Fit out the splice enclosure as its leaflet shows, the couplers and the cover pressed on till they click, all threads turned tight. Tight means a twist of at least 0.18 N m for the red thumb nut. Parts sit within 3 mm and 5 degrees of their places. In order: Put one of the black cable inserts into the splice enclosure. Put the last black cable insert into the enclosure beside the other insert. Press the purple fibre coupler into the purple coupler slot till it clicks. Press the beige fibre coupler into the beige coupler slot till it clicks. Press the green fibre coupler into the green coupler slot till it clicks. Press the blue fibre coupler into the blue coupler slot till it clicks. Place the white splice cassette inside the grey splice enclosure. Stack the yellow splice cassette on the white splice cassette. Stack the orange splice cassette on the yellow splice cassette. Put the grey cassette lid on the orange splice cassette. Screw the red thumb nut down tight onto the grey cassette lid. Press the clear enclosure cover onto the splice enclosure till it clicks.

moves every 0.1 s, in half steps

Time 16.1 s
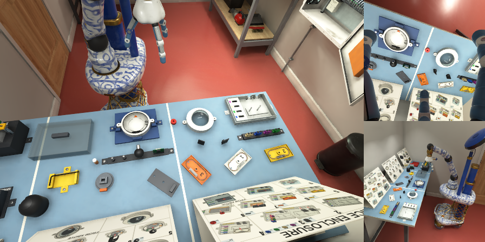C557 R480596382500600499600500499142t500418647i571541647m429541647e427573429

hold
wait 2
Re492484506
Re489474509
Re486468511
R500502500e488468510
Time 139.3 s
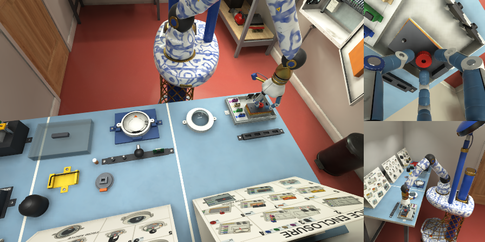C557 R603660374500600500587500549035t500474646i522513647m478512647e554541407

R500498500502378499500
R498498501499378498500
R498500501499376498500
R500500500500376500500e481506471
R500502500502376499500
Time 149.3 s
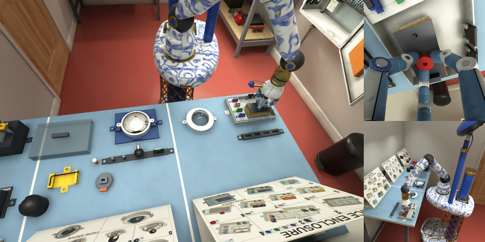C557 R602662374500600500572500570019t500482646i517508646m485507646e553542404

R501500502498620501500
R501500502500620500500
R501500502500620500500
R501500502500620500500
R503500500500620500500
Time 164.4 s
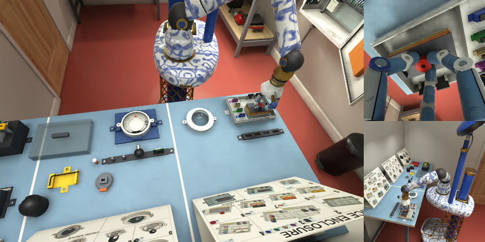C557 R602662374499600500427500569017t500483646i513505645m492517645e578557439

hold
Rt501506497i492499496m506489495
R510498502t500499500i499500500m501500500
Ri500501500m499500500
Rt500498500i500501500m497499500
R504500502t500497500i499501499m496499500
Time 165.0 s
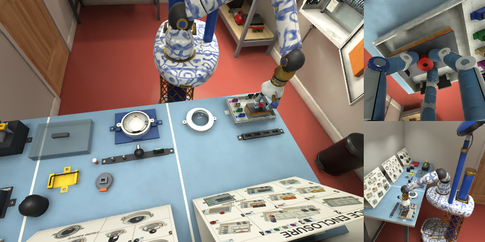C557 R603662374499600500428500569024t500481645i518506646m492520645e578557439

Rt500497500i499502499m496499500
Rt500494501i503506500m489499501
Rt500496501i504507500m488496501
Rt500497501i504508500m491495501
R500496500t500497501i503504501m494498501
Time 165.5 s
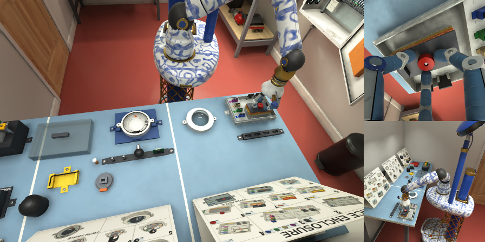C557 R603662374500600500428500569034t500476646i522514646m479515646e578557439

R494476499500496500500t500494501i503502501m493499501
R483454496500490500500m496500500
R447444489500480500500t500498500
R409448481502470499500
R383466475502464499500e448442478
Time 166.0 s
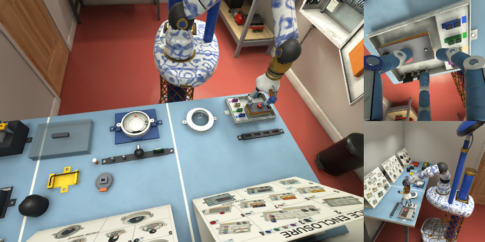C557 R590651371501600500417501556042t500471647i525514647m475515647e570547438

R373482472501460502500
R371494472500458503500
R368498472501456502500
R365500472500454500500
R368498472498452501500
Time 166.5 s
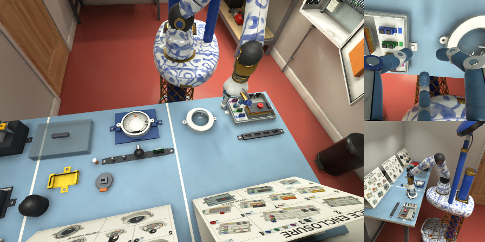C557 R559650364501600500403501524042t500471647i525514647m475515647e555535427

R368498472498450501500
R369500471500450503500
R369500471501450502500
R368500472501450502500e447492448
R366500470498448501500e445496449
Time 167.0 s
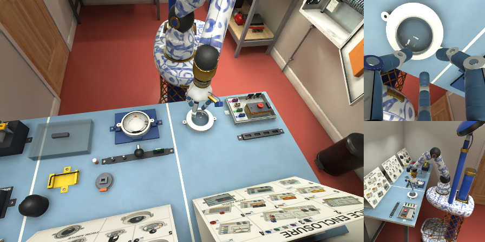C557 R524650357500600501402501479042t500471647i525514647m475515647e539530413

R369500471498448501500e442500449
R369498471498448501500e438504447
R368500472500448500500e438508447
R369500471500448500500
R368500472498448501500
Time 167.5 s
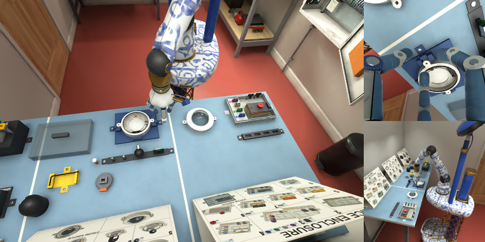C557 R486650349501600500425501433042t500471647i525514647m475515647e522531399

R368500472498448501500
R368500472498448501500
R366500470498450501500
R366500470498452501500
R368500472498452501500e421540461
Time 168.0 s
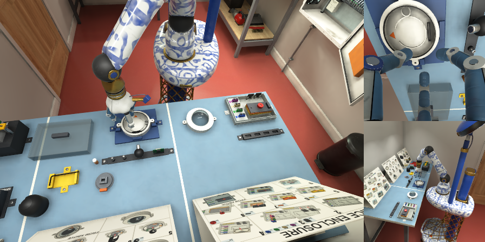C557 R455650342500600500458500409042t500471647i525514647m475515647e502538387

R368500472498454501500e419546465
R369500471498456501500e415550469
R366500470498456501500e410556476
R368500472498458501500e407564481
R369500471497462500500e405574488
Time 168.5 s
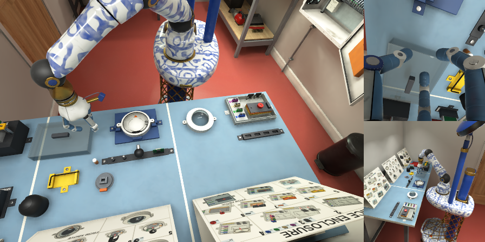C557 R417650334500600501501501400042t500471647i525514647m475515647e479553379

R371500472497470500500
R378502471497480503500
R407512478497490503500
R439520486
R472516492
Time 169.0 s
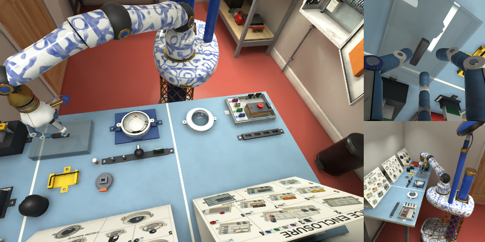C557 R392652329500600500514500401042t500471647i525514647m475515647e456576379

R491506495498500501500
R500500497
hold
R500502500
R493520501500498500500
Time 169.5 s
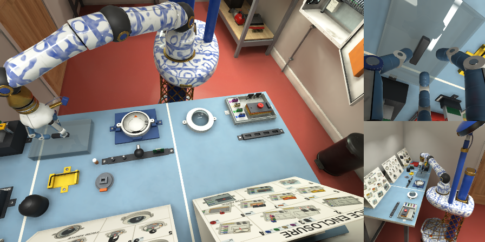C557 R392653328500600500514500401042t500471647i525514647m475515647e455578379

R488540502500496500500
R490546500500496500500
R497540500t500504500i497498500m502499500
R500524500t500506500i495497500m504498500
R500510500t500506500m504498500
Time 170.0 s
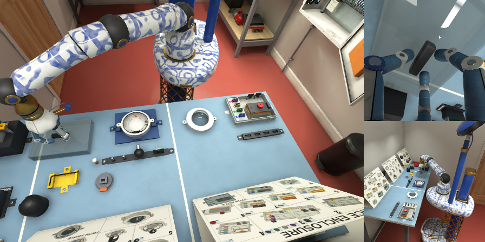C557 R390662329500600500516500401035t500474647i521513647m477513647e453584378

Rt500506500i495497500m504497500
Rt500507499i495497500m504497500
Rt500507499i495497500m504498500
Rt500507499i495497500m504498500
Rt500504500i495497500m504498500
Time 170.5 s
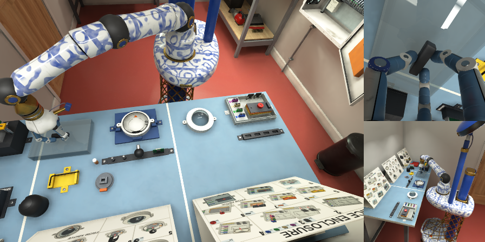C557 R390662329500600500516500401024t500479647i516509647m483510647e453584378

Rt500501499i494497499m504497500
Ri494496499m504497500
Ri494496499m505497500
Ri494497499m505497500
Rt500502499i493497499m505497499
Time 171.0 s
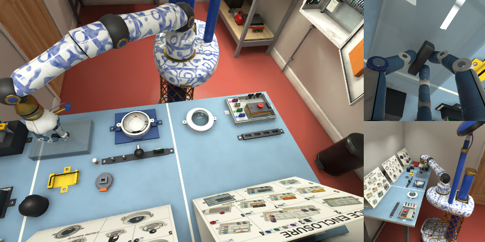C557 R390662328500600500517500401018t500478647i514507648m488507647e453584378

Ri493497499m500500499
hold
Rt500502499i492496498
Ri492496498
Ri491496498
hold
Rt500512495i484492490m511493494
Rt500522490i472485479m523487484
Rt500529484i467480470m529483475
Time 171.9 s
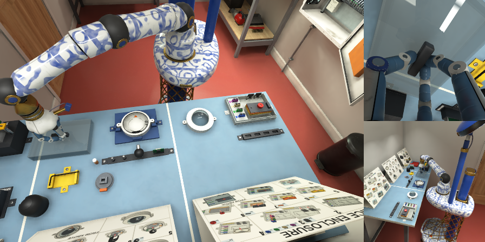C557 R390662329500600500516500401009t500479646i505506646m493506644e453584378

R500500500i473480474m525483478
R504478502i474479475m525482478
R513450503
R543424508m526483478
R577414517
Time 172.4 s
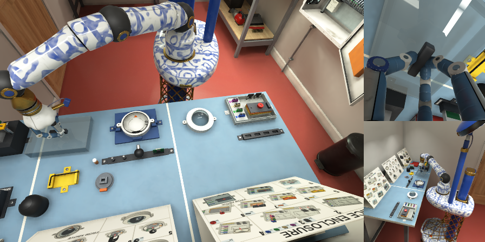C557 R394654329500600500516500401008t500480646i504506645m493506644e457575378

R606424524i475478475
R619440528502498499500e601386515
R628458529
R632470528
R634480530
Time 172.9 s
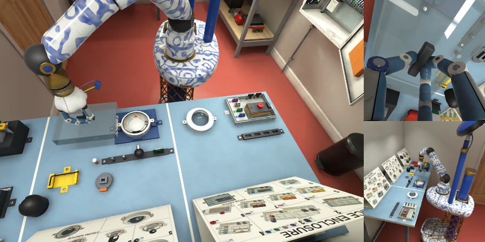C557 R424640336500600499517499401008t500480646i504506645m494506644e482545384

R632490531i476477475
R635496531
R636496533503498500500
R635496531
R634498530
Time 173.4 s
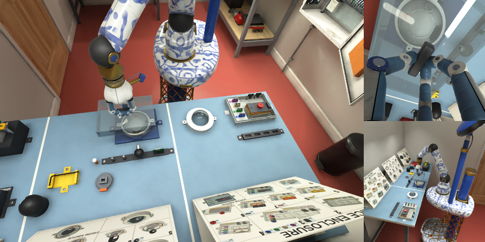C557 R459639344499600499518499402007t500480646i504505645m494506644e501530398

R634498530t499527484i477476475e552470550
R634498530e548474551
R632498531502498499500e539478551
R631498529
R632498531
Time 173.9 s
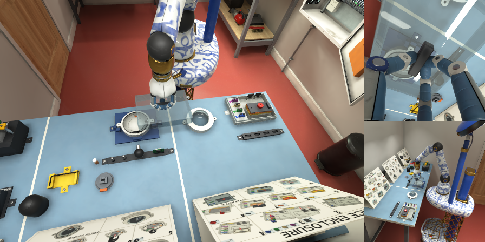C557 R493639352499600499518500402007t500480646i505505645m494506644e512523412

R634498530t499528484i477476476
R631498529
R631498529500498497500
R631500529
R634498530
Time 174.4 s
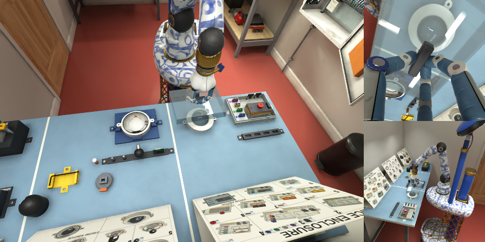C557 R528639360500600499519499402007t500480646i505505646m495506644e518521420

R635498528t499528484i478476477
R632498528
R632500528
R632500528
R634504530e564520499
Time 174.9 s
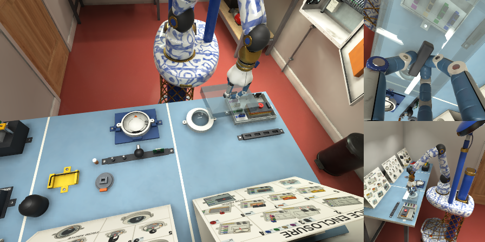C557 R563639368500600499519499402007t500480646i505505646m495506644e529524420

R632512528
R627528528t499528483i479475477
R613544523
R578552516
R545548507
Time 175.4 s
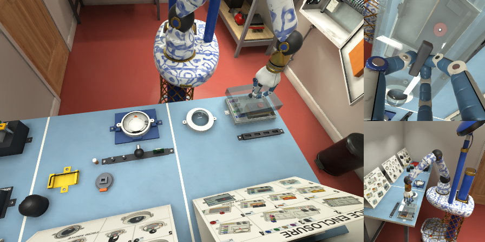C557 R592647374500600500519500402007t500479646i506504646m496505643e548532419

R520530502
hold
R500500500500498500500t499529483i479476478m523484478
hold
hold
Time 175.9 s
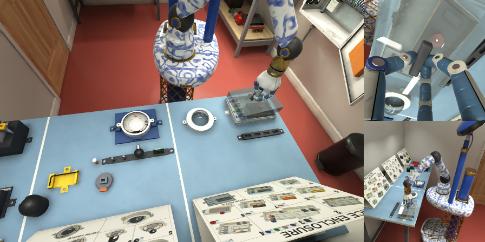C557 R595651375500600500520500402007t500479646i506504646m496505643e551534417

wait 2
R499498498
Rt499529482i480476478
R499496498t499529483
Rt499529482i480475478m523485479
R500498500t499529482
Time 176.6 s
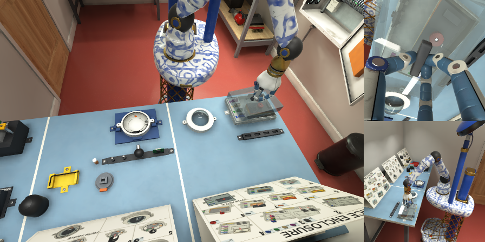C557 R594651375500600500520500402007t500479646i507504646m497506643e551534417

Rt499529482
R499500498502506499500t499529483m521484480
R496500495502514496500t499529483i478477478m520483480
R493500495502520496500t499529483i477476478m519485481
R493500495503520497500
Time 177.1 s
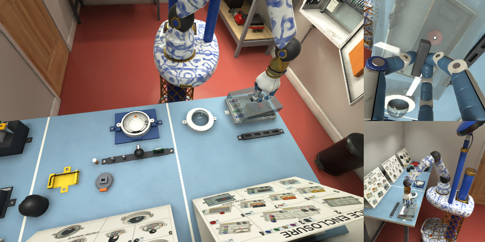C557 R594652374502600501510500400008t500479646i509503647m499506642e550534417

R496500498503516497500
R499500498t499529483i476477478m519483481
hold
hold
R498498501500506500500
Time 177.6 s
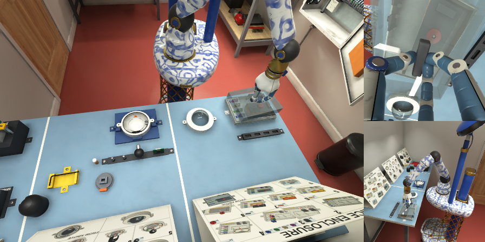C557 R593652373503600502504501400008t500479646i509503647m500506641e550534416

R496498501499514498500
R496500501497516500500
R496500501497514500500
R498500501500510500500
R500498500500504500500
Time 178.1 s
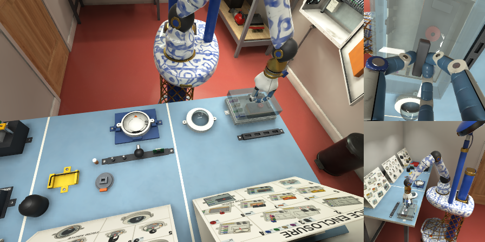C557 R593652374504600500493500400008t500479646i509503647m500506641e550534418

Rt499529483i475478477m518484481
hold
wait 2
R498502501499502498500
R498506501
R498508501t499529483i474479477m518483481
